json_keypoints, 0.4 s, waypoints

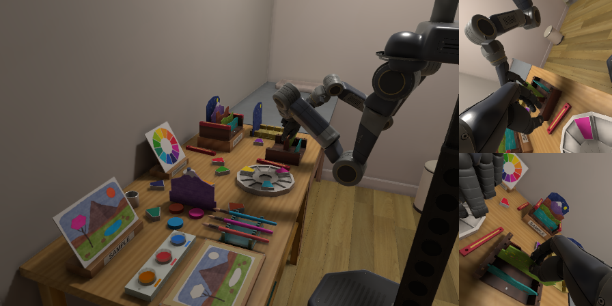R 475 -67 129, 9 -6 -99, 96 26 7, 0, tips 15 41 125, 24 55 126, 6 55 125, -10 43 56, -22 42 51. L 431 101 153, 36 -11 -93, 13 99 -7, 13, tips 15 -33 125, 24 -60 125, 6 -61 126, -10 -40 66, -21 -39 59. Base. Camera -83 1232 621, 51 -76 -41, -82 -58 4
{"right": {"points": [464.3, -60.2, 248.2, 465.0, -69.7, 128.1, 484.3, -64.6, 129.5], "thumb": [14.7, 41.1, 124.6], "index": [24.0, 54.7, 125.5], "middle": [6.5, 54.7, 125.4], "ring": [-10.0, 43.1, 55.6], "little": [-21.9, 41.8, 51.0]}, "left": {"points": [387.9, 114.6, 264.7, 432.7, 117.2, 152.3, 428.6, 84.6, 154.7], "thumb": [15.0, -32.8, 124.5], "index": [23.5, -60.4, 125.4], "middle": [5.8, -61.3, 125.8], "ring": [-10.1, -39.9, 66.0], "little": [-21.1, -39.4, 59.3]}, "base": [0.0, 0.0, 0.000]}

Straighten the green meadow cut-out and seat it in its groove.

{"right": {"points": [461.1, -59.7, 242.8, 464.2, -69.0, 122.7, 483.5, -63.8, 124.5], "thumb": [15.8, 53.4, 120.4], "index": [22.4, 49.5, 123.6], "middle": [6.0, 49.0, 122.6], "ring": [-10.2, 43.4, 55.4], "little": [-21.2, 40.9, 51.6]}, "left": {"points": [387.9, 114.8, 264.7, 432.8, 117.8, 152.2, 428.6, 84.4, 154.7], "thumb": [15.1, -32.7, 124.6], "index": [23.5, -60.4, 125.3], "middle": [5.7, -61.7, 125.8], "ring": [-10.1, -39.8, 66.1], "little": [-20.8, -39.5, 59.4]}, "base": [0.1, 0.0, 0.000]}
